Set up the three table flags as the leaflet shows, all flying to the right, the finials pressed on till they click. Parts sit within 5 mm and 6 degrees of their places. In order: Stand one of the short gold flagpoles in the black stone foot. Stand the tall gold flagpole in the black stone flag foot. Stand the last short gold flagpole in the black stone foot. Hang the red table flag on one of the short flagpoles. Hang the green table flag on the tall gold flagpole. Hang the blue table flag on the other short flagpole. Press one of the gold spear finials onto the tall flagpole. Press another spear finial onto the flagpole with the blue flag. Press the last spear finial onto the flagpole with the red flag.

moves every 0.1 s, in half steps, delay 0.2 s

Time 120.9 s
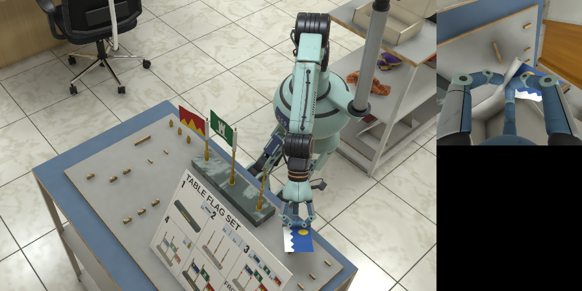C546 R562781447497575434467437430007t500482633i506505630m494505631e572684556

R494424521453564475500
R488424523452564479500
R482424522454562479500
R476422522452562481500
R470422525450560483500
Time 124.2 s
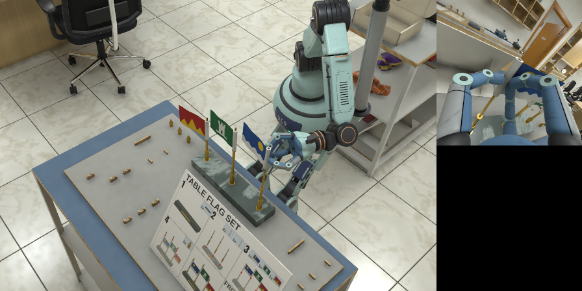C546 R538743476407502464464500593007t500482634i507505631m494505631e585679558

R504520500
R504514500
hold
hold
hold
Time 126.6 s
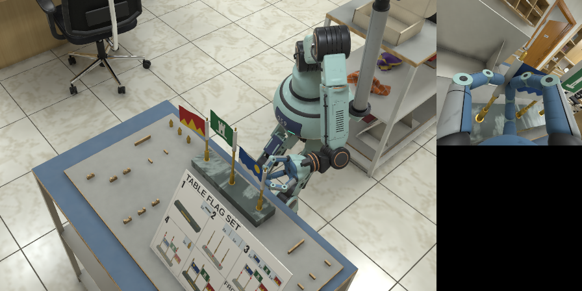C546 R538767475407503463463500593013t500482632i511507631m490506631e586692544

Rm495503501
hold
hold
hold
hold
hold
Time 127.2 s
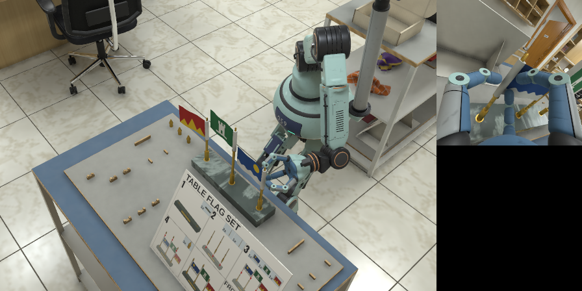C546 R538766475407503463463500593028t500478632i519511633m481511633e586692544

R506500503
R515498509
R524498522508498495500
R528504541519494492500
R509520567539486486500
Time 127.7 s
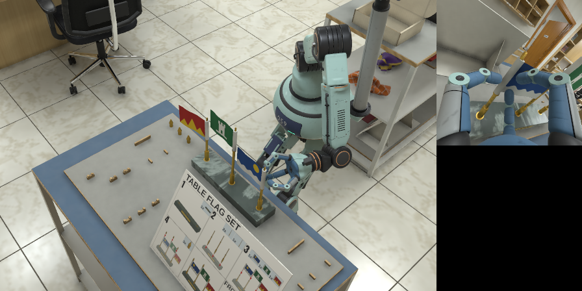C546 R542767479408506462462497592028t500478632i519511633m481511633e587690546

R483536586556480478500
R457546593564474475500
R440550586564470477500
R434550581560468478500
R436544579556466480500
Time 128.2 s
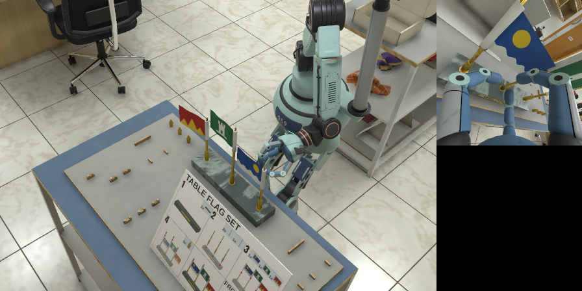C546 R534777499420539455442464573028t500478632i519511633m481511633e579676565

R441540576555460482500
R449538573553454483500
R454534567551448485500
R454530561551440487500
R448526560551436489500
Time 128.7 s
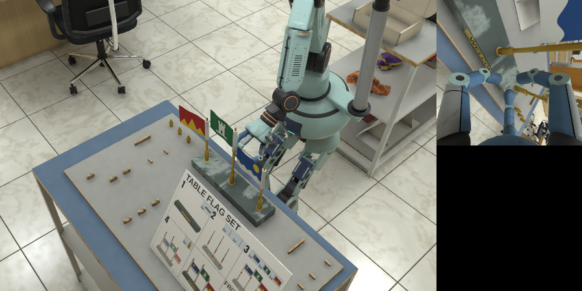C546 R519789518445572456417448519028t500478632i519511633m481511633e570668584

R442522564551434489500
R435518571549438489500
R430514579545444489500
R426508584541452488500
R424502584539460484500
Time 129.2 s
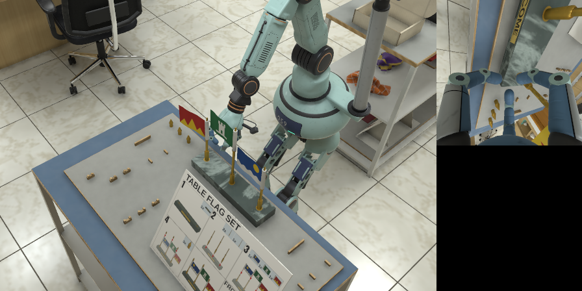C546 R503795536474592471423462448028t500478632i519511633m481511633e561670589

R416496569530472483500
R414494547522484482500
R426506527514492482500
R443518516509496487500
R470520505505498493500
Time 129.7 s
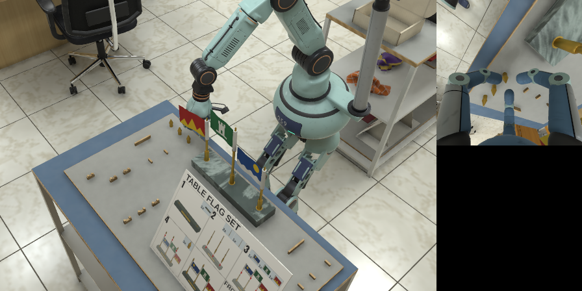C546 R480796553496600492436491424028t500478632i519511633m481511633e545678587

R492518499
R502510498
hold
hold
hold
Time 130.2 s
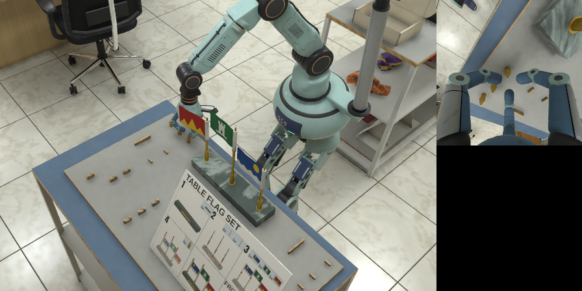C546 R478798554497600494436494424028t500478632i519511633m481511633e540682586

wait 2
R500510500
R500522502
R502534502
R502542502
R500540500
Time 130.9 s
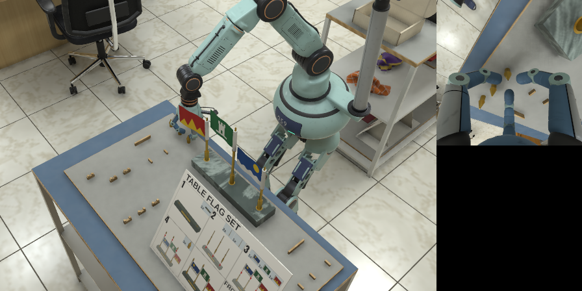C546 R478803554497600494436494424028t500478632i519511633m481511633e539683585

R500532498
R500522498
R500514500
R500506500
R500502500
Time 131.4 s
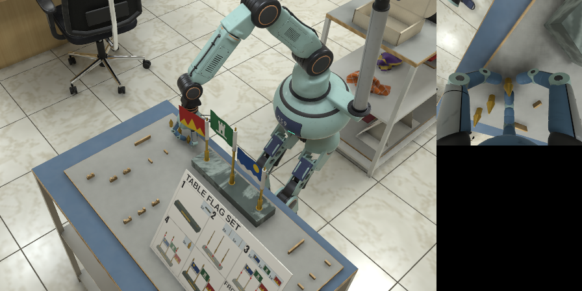C546 R478811554497600494436494424028t500478632i519511633m481511633e535687583

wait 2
Rt500505500i496498500m504498500
hold
Rt500505500i495498500m504497500
Rt500504500i495497500m505497500
Rt500503500i496497500
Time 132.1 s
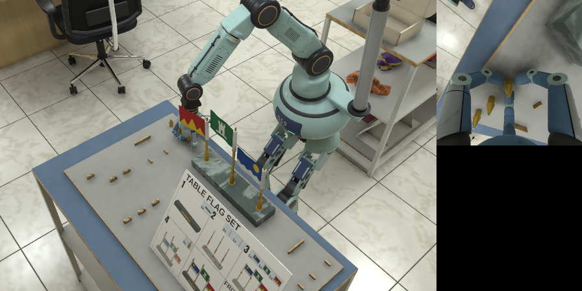C546 R478811554497600494436494424020t500483632i515509633m484509633e535687583

Rt500504500i496497500m500500499
Rt500504500i495497500m499501499
Rt500499500i499500499m502499499
Rt500504497i493496494m510494494
Rt500508493i488493489m516490489
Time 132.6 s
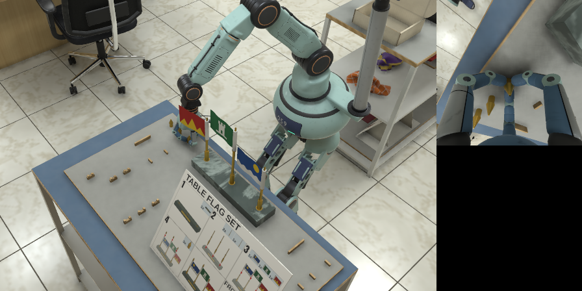C546 R478811554497600494436494424013t500487633i510506634m484509633e535687583

Rt500509493m515491489
Rt500509494i488494491m515491489
Rt500510494i487494490m517490488
Rt500511492i485493488m518489485
Rt500512492i484493488m519489485
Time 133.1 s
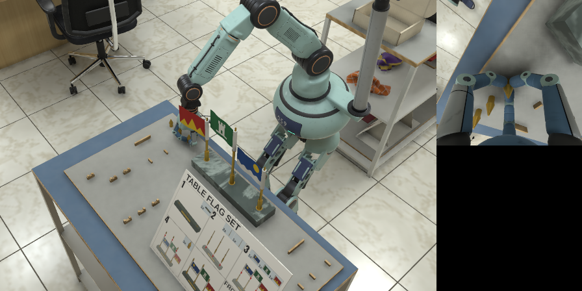C546 R478811554497600494436494424009t500488631i509504631m487508632e535687583

R502496500
R502492500m519488485
R504478500
R506458499498504498500
R522436502495514494500t500510493i486494490m517489486
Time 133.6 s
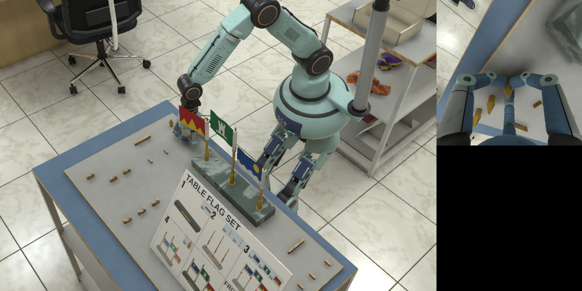C546 R478809554497600494436494424009t500488631i509504631m487508632e536686583

R547416503491528487500t500507495i490496493m514491490
R562402498488532481500t500508495i489496493m515490489
R565398487488524483500t500509493i487495491m516489487
R558396474491506487500t500511492i485494489m518488485
R545394463495486494500i484494488m519488484
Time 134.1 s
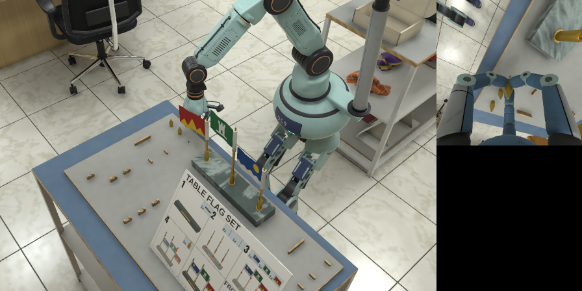C546 R490786553506599486421496439009t500488631i509504631m487508632e551674591

R534392454498470502500
R527388451501458510500
R525388451503452514500
R523388447506448516500
R522398441507448513500
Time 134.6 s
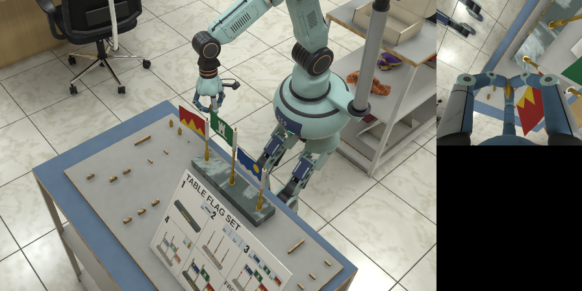C546 R501756542505599487442492419009t500488631i508504631m487508632e566666595

R523404431507448511500
R524418419507448507500
R527436407506448501500
R532450398506448499500
R536464396506450497500
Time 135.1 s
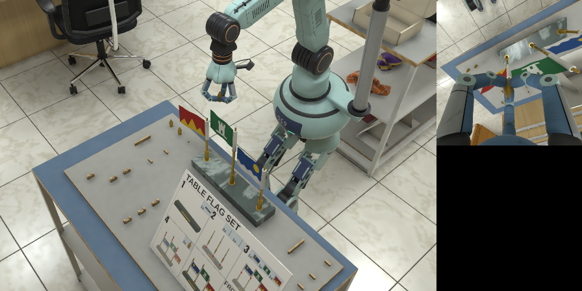C546 R507733525500600494484494402009t500488631i508504631m487508632e566668589

R535480404506456497500
R526502421504462500500
R515518450502476500500
R508520479500490500500t500512491i485495489m519487483
R502514496t500510492i487496491m517488485
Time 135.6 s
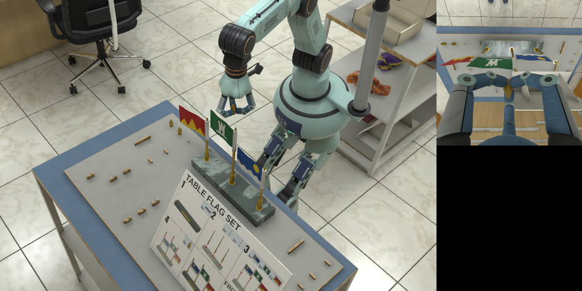C546 R516728501502600500525500403009t500488631i508504631m487508632e561676573

Rt500508495i490498495m514490489
hold
Ri490498494
hold
hold
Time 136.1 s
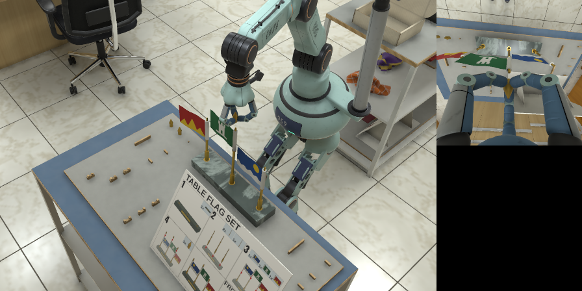C546 R516730500501600500526500403009t500488631i509505631m486507632e561676573

hold
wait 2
R507506505
R511512509
R511518509i490498494m515489488
R509522505
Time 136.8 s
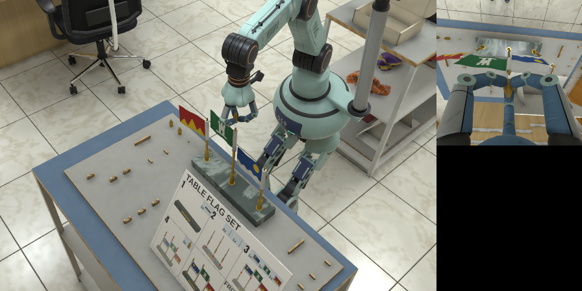C546 R518731501501600500526500403009t500488631i509505631m486507632e562675574

R502520498
R493516493
R491516491
R491516491
R495512494
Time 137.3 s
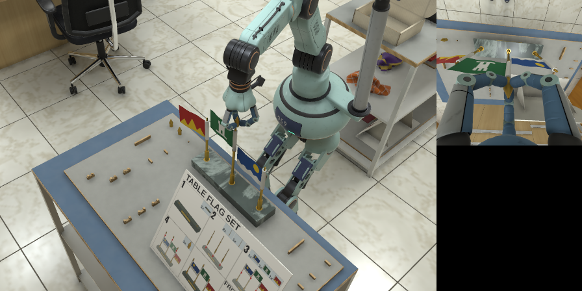C546 R517737500502600500526500403009t500488631i509505631m486507632e562675574

R498506498
R500502500
hold
hold
R500500500
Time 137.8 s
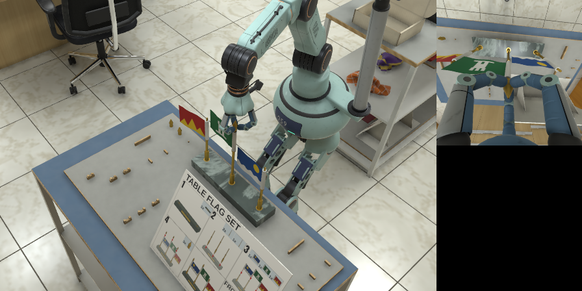C546 R517738500501600500526500403009t500488631i509505631m486507632e562676573

hold
R502502502t499509493i489497493m517489485
R504504502t499509493m518488485
R504510502
R502518502t499509493
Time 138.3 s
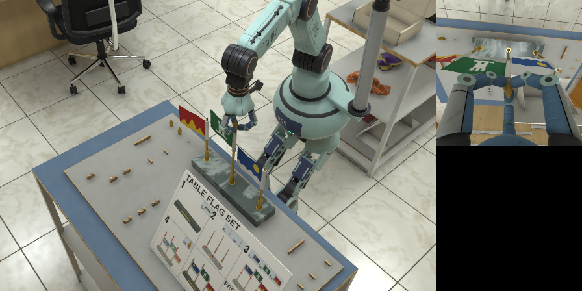C546 R517739500501600500526500403009t500488631i508505631m486507632e562675573

R502524500t499510493i488496493m519488484
R500528500t499512492i486495491m520487483
R500528498t500513492i483490484m521489484
Rt500514491i481489482m521489484
hold
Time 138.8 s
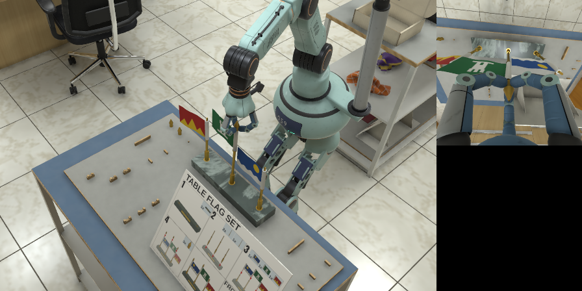C546 R518741500501600499526499403009t500488630i509506631m487507630e562675574

Rt500513492i481489483
hold
R500516498
R500512498t500510495i485490488m516492489
R500504498t500508497i488492491m514494492
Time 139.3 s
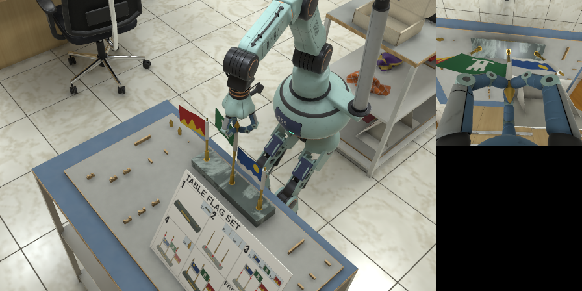C546 R518741500501600500526500403008t500488629i509506630m488506630e562675574

R500496498t500506498i490493493m512495493
R500488498t500505498i491494493m511496494
R500486500t500504498i493495494m509497495
Rt500502499i494497496m506498496
Ri494497496
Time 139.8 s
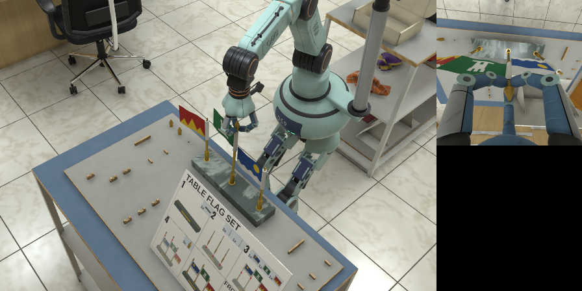C546 R518739500501600500526500403009t500488630i510505632m489507631e562675574

Ri494498497m505497497
R500498500t500502500
hold
Ri495498496
hold
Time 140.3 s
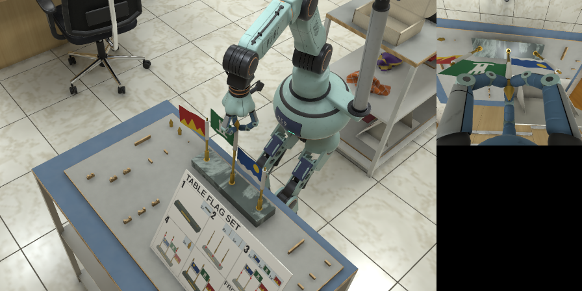C546 R518739500501600500526500403009t500487631i510505632m488507632e562675574

hold
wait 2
R498502500500498500500
R496506500
R496510500500496500500
R498508500
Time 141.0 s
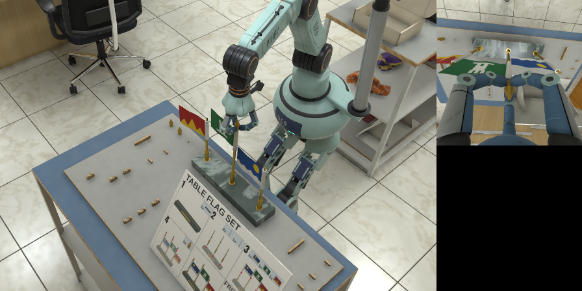C546 R517740500501600500527500404010t500487631i510505632m488507632e562675573

R500504500i495499497
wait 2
Rt500503498i494498497m506496496
Rt500501499i497499498m503498498
Rt500500501i499500500m501500500
Rt500498500i502501500m498501500
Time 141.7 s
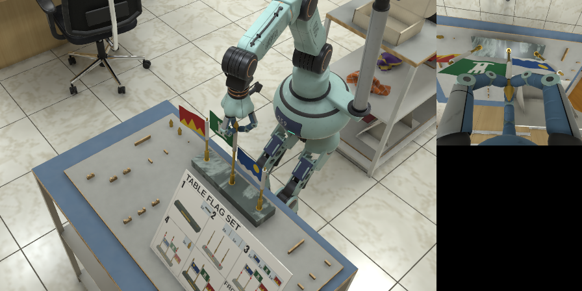C546 R517741500501600500528500404010t500487631i511505632m488507632e562675573

Rt500496500i504502500m496502500
Rt500492500i508505500m493504500
Rt500493501i508505500
Ri505504501m497502501
hold
hold
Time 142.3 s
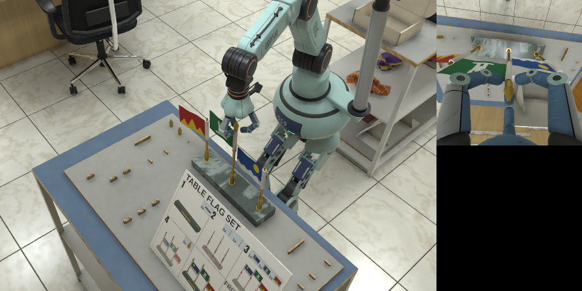C546 R517741500501600500528500404027t500479632i519510632m481511632e562675573

hold
R498494500
R498482500
R498460500
R497444508500502500500
R487454548502510498500
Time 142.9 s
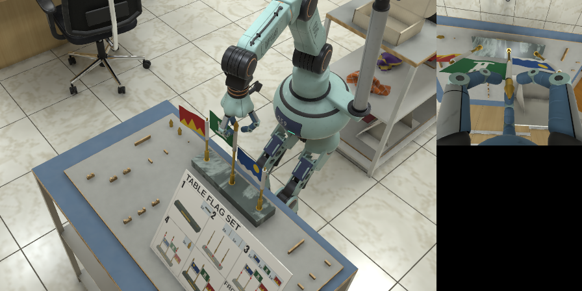C546 R517738500501600500528500404028t500478632i519511633m481511633e562675573

R473476589502520498500
R458504607498528500500
R450524607494532503500
R450542600494530505500
R449554594496524504500
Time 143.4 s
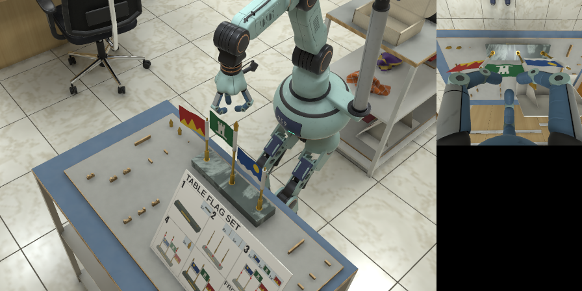C546 R508733522501600498509497400028t500478632i519511633m481511633e565669587

R451562591498520504500
R455566591498516504500
R457572589500516504500
R456576581502516504500
R451584569502520502500
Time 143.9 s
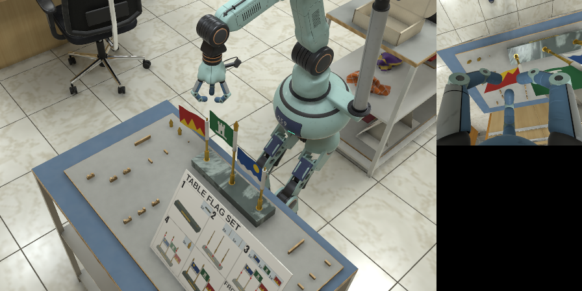C546 R495748544498600494492494401028t500478632i519511633m481511633e566666595

R447590556504524500500
R440598544504528498500
R437602530504530498500
R440602522504528498500
R446606520504528498500
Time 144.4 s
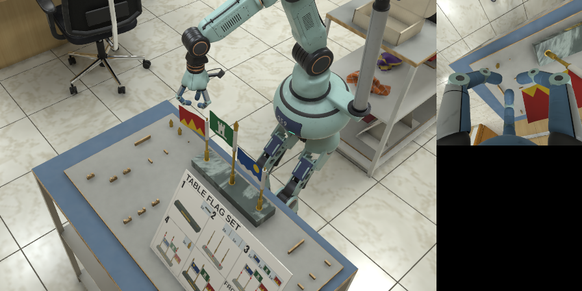C546 R480772560498600497470497405028t500478632i519511633m481511633e550673592

R459594516504522500500
R473582513502516500500
R486554505
R496530500
R500512500
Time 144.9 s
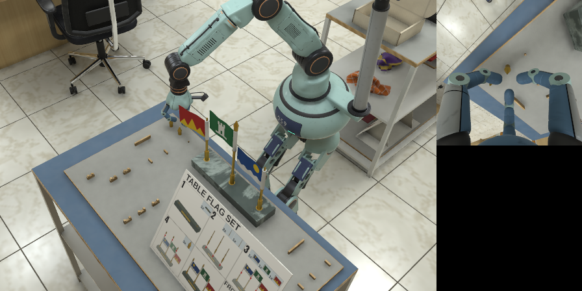C546 R468798564500600500451500413028t500478632i519511633m481511633e534685588

R500504500500502500500
hold
hold
hold
hold
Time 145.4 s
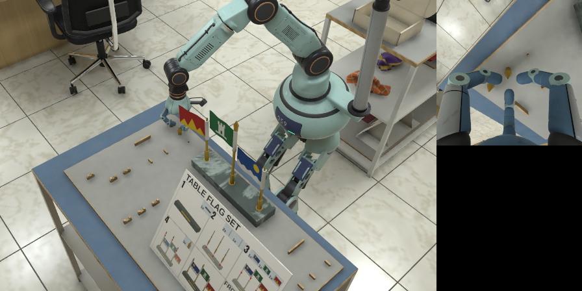C546 R468800564500600500450500413028t500478632i519511633m481511633e534686587

hold
R500508500
R498520502
R498534502
R498542502
R498540500
R498534500
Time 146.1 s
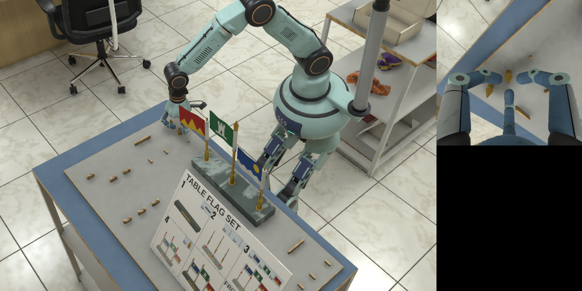C546 R468808565500600500450500413028t500478632i519511633m481511633e531689587

R500524500
R500514500
hold
hold
hold
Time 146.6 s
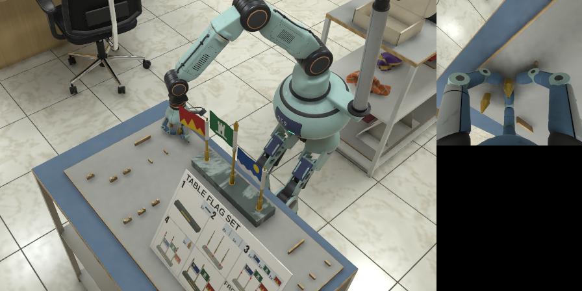C546 R468812564500600500450500413028t500478632i519511633m481511633e528692586

Rt500505500i496497500m504498500
hold
Rt500505501i495497500m504498500
Rt500504501i495498500m504497500
Rt500503500i495498500m504497500
Rt500504500i495498500m504497500
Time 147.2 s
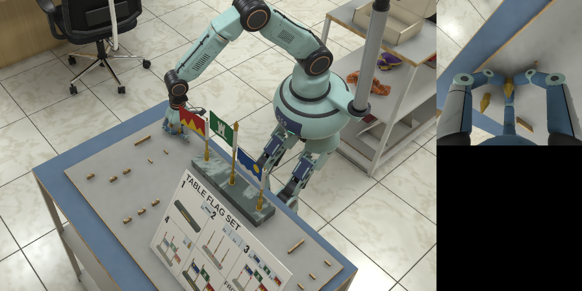C546 R468812564500600500450500413017t500484633i514508633m486508633e528692586

Rt500500499i495497500m505498500
Rt500502498i497498497m503498497
Rt500507494i490494491m510494491
Rt500513491i484491485m516491486
Rt500514491i483490485m517491486
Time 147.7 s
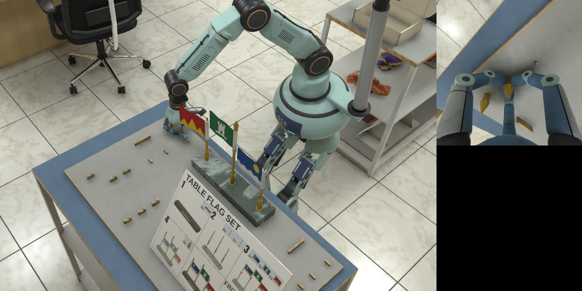C546 R468812564500600500450500413009t500486631i510506632m489505631e528692586

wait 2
Rm517490486
hold
R500498500
R500492500
R502478500
